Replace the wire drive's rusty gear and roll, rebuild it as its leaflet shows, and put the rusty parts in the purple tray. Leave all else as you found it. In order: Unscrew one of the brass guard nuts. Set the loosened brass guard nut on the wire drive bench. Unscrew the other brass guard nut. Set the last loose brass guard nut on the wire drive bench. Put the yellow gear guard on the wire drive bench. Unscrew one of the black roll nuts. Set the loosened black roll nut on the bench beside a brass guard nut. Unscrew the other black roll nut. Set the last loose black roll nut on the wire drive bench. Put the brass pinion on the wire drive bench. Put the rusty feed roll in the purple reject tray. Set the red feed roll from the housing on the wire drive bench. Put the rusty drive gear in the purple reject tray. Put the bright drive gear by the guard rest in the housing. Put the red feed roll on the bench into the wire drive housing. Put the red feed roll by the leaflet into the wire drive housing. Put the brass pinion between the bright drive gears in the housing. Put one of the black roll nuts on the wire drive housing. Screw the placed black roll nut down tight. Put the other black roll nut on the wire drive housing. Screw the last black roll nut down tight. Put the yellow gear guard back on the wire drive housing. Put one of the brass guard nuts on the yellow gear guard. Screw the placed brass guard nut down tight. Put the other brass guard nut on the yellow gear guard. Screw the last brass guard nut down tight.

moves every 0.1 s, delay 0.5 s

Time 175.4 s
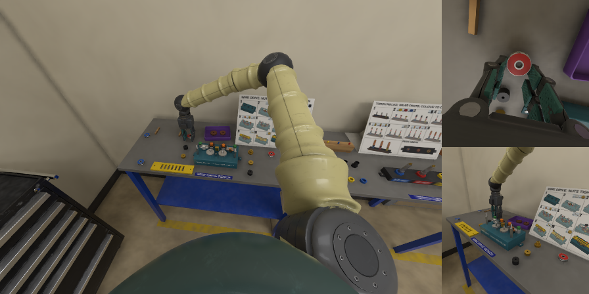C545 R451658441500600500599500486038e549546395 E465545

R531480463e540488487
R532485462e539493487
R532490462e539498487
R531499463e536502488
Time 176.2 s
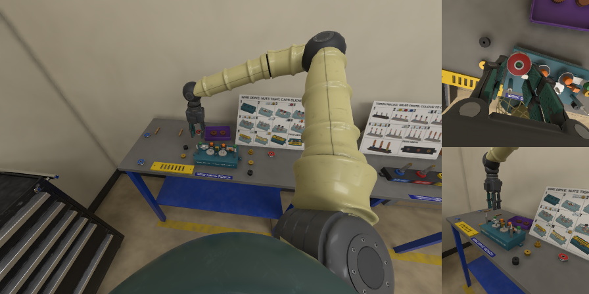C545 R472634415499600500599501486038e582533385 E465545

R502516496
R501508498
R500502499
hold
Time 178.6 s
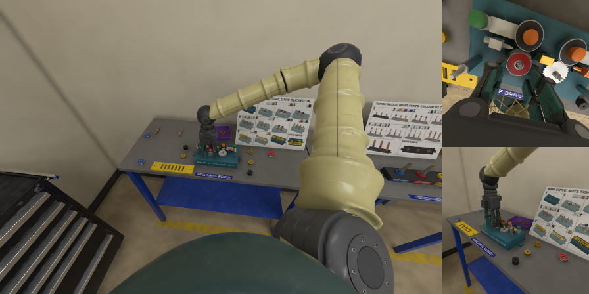C545 R484653401500600500599500487038e590541385 E465545

hold
hold
hold
R499494499
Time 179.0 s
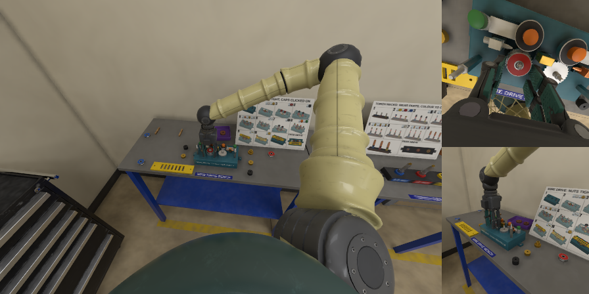C545 R484654400500600500599500487052e590541385 E465545

R499484499
R501476499
R504472500
R514472501e522499489
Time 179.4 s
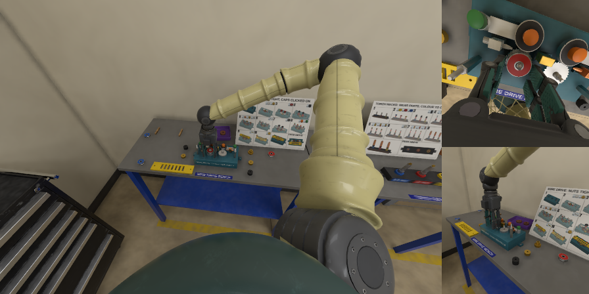C545 R484654400500600500599500487043e590541385 E465545

R528475502
R541480502
R548484503
R550490503e553529472
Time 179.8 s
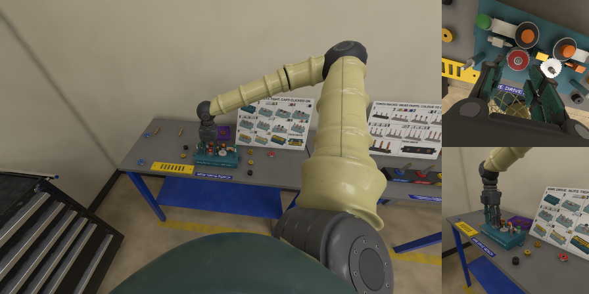C545 R485645401500600500599500487043e593538382 E465545

R551494503
R552498504500501499510
R552500504
R553503503
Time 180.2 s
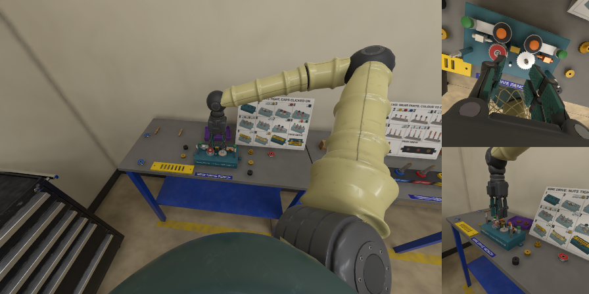C545 R501636401499600500599501487043e612542373 E465545

R552504503
R551507503
R551511504e525558461
R551515503
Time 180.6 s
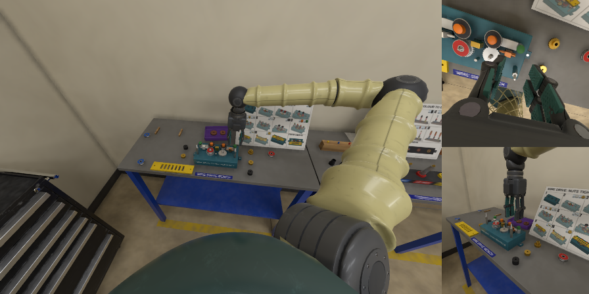C545 R523634403499600500599501487054e634561358 E465545

R549518503
R546522503
R542528503
R534531502e507524473
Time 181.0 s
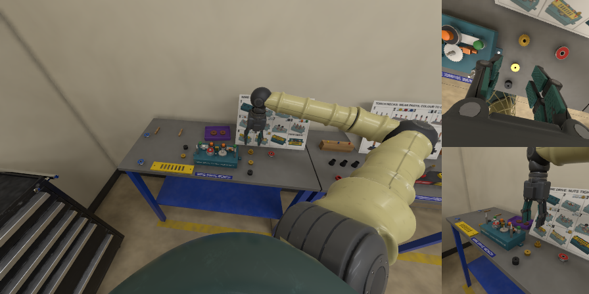C545 R546637404499600500599501487053e648588341 E465545

R525533501e504519479
R514528501e503510487
R506521500e502505493
R501511499
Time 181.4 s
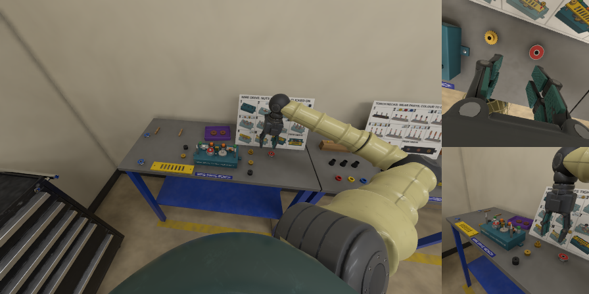C545 R566647406499600500599501487053e654606325 E465545

R500504499
R499500499
hold
hold
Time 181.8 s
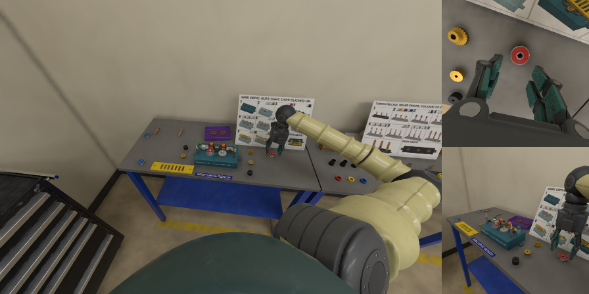C545 R573659406500600500599500487053e655611319 E465545

hold
hold
Re502492501
Re504484502
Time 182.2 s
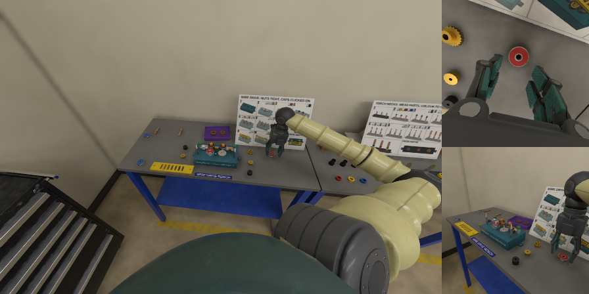C545 R573660406500600500599500487053e655611318 E465545

Re504481503
Re504481503
Re503483503
Re503482503
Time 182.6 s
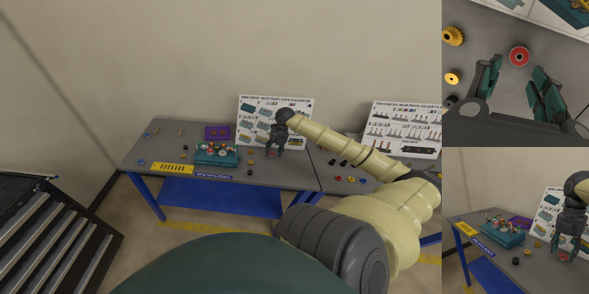C545 R573660406500600500599500487053e656610319 E465545

R499499499e502484503
Re502486502
Re501486503
Re501485503
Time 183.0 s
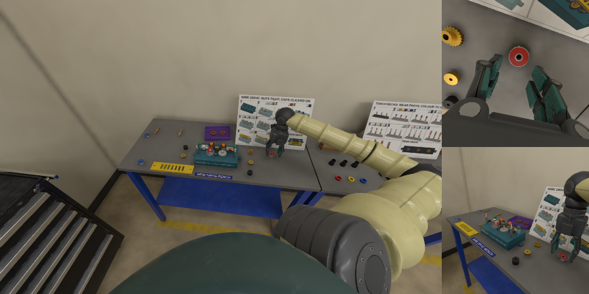C545 R573660406500600500599500486053e657602320 E465545

Re501485503
hold
R499500499e500489503
Re500487503
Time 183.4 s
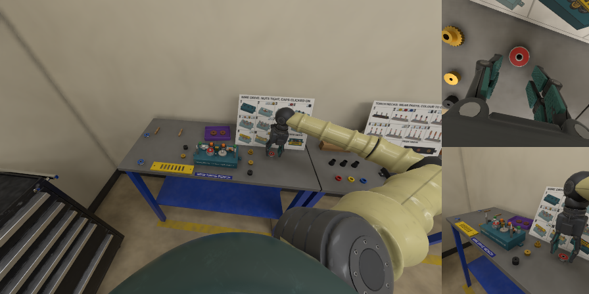C545 R573660406500600500599500487053e658595321 E465545

hold
hold
hold
R500504501
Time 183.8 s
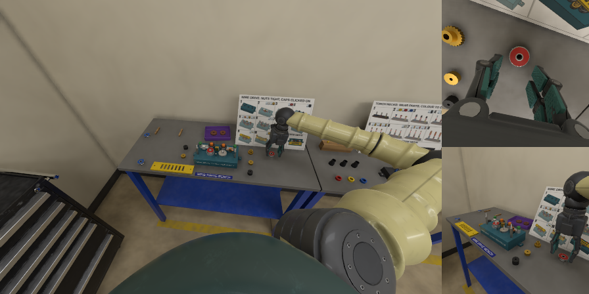C545 R573660406500600500599500486053e659590322 E465545

R500510502
R500514502
R500514501
R500512500
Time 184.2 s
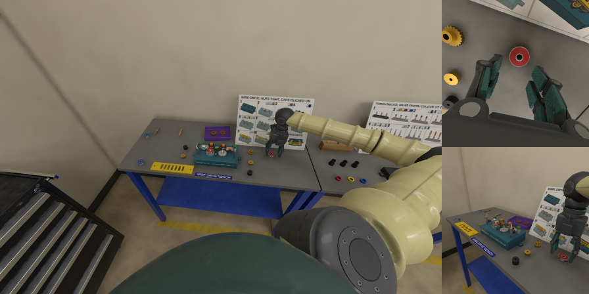C545 R573661406500600500599500486053e658588322 E465545

R499508499500500500476
R499504499
hold
hold
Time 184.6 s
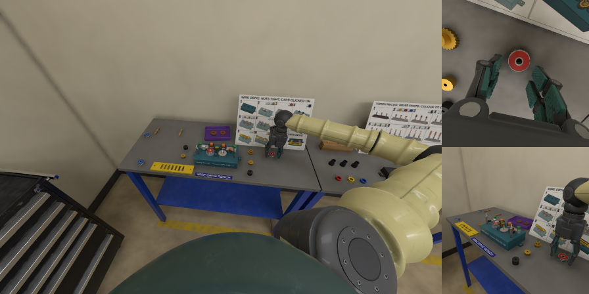C545 R574666407500600500599500486053e658588324 E465545

hold
hold
R500490499
R499479499
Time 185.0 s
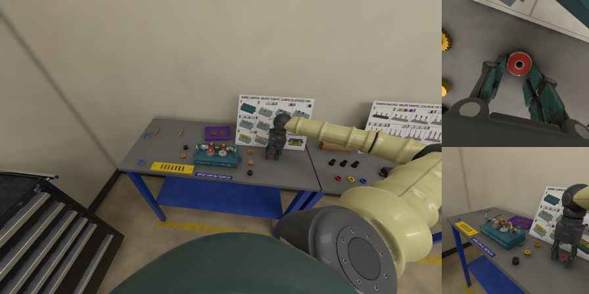C545 R574669407500600500599500486038e658587325 E465545

R496472499
R492470499
R481468498
R469467495
R460468494
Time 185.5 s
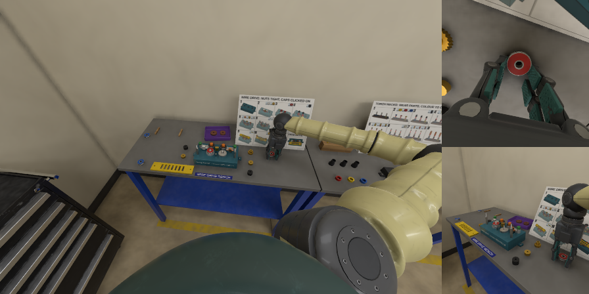C545 R574666407500600500599500486038e658588323 E465545

R456472493
R454475493
R453477493
R452480493
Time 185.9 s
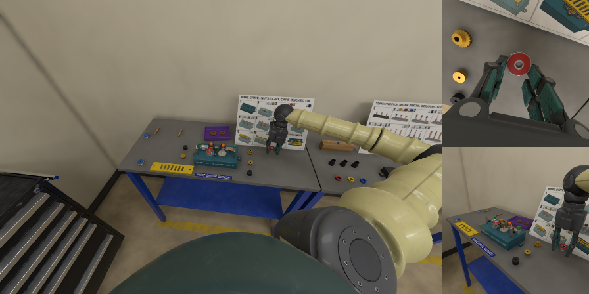C545 R567653406500600500599500486038e655586327 E465545

R452483493
R452486493
R452489493
R452493494
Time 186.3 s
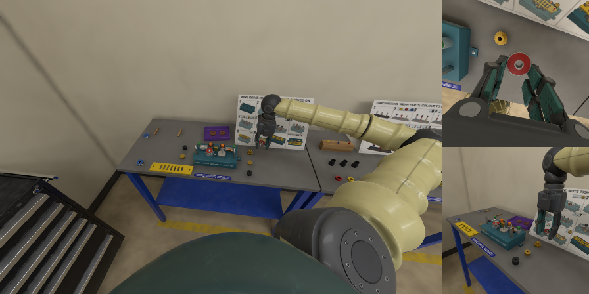C545 R548641403501600500599499486038e647579340 E465545

R453497494
R457506495
R460513495e468489526
R469520496e474498520
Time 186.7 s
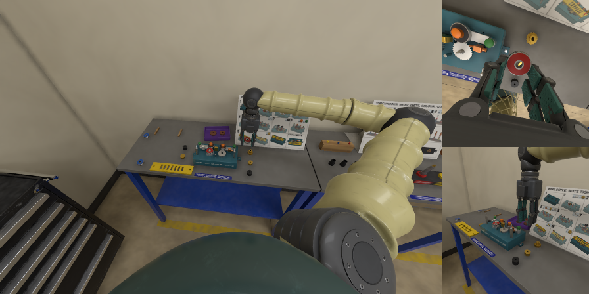C545 R528634401501600500599499486038e636570356 E465545

R480524497
R491521498
R497515499
R500508500
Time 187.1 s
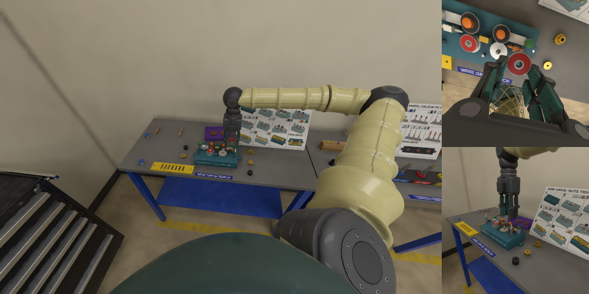C545 R509635399501600500599499486038e621562370 E465545

hold
hold
R500499499
R500500499
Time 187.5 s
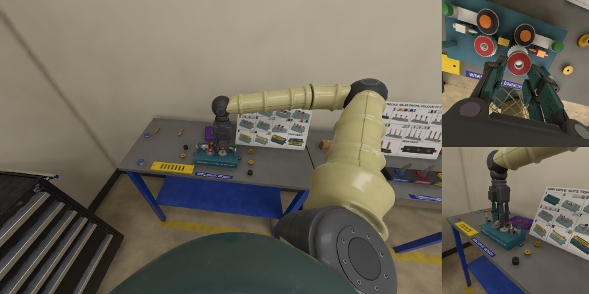C545 R501643398501600500599499486038e616562374 E465545

R500504499
R501508499500501500500
R500510500
R500511500
